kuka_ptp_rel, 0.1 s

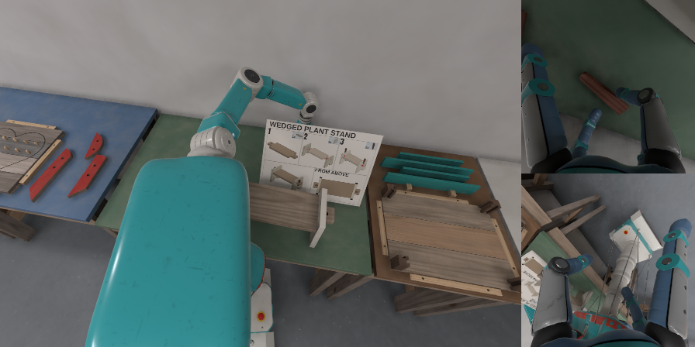R joints 34 107 -47 125 -55 55 15, 316 -359 179, 2 48 -87, -100 -5 -5, 62, tips 0 -37 123, 94 0 111, 0 38 124, -96 0 109. L joints 34 86 -59 73 -83 64 -124, 375 640 22, -1 0 -100, -47 -88 0, 33, tips 0 23 124, 96 0 109, 0 -24 123, -93 0 111. Torso joints 480. Base. Camera 134 -156 878, 4 57 -82, 100 -4 2

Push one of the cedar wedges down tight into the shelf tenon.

R: PTP_REL {A1 1.32, A2 -1.87, A3 1.03, A4 1.07, A5 -1.58, A6 0.30, A7 0.38}
R: GRIP(40.2)
R: SET_thumb({thumb_x 0.0, thumb_y 5.8, thumb_z 0.1})
R: SET_middle({middle_x 0.0, middle_y -5.2, middle_z 0.1})
L: PTP_REL {A1 -0.23, A2 -0.66, A3 -0.12, A4 -0.82, A5 -0.08, A6 -0.39, A7 -0.41}
L: GRIP(28.1)
L: SET_thumb({thumb_x 0.0, thumb_y -5.1, thumb_z 0.0})
L: SET_middle({middle_x 0.0, middle_y 4.3, middle_z -0.1})
